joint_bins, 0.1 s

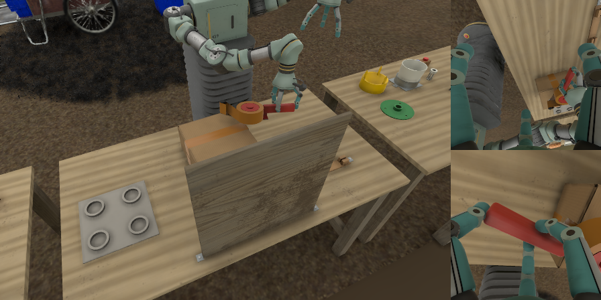R joints 81 -8 -56 53 104 -142 -148, 612 30 208, 16 -10 -98, -31 -95 4, 54, tips 0 -61 146, 14 16 148, -17 16 148. L joints 124 58 -92 99 -109 128 16, 436 304 407, 9 -17 -98, 96 26 4, 142, tips 0 82 147, 71 -41 146, -71 -41 146. Torso joints 348. Base. Camera 1345 -530 921, -63 26 -73, 41 91 -2

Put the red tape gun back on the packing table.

128 130 127 134 133 125 134 71 128 128 128 128 128 128 128 128 128 129 129 129 131 128 129 130 255 128 128 128 128 128 128 128 128 128 128 143 136 128
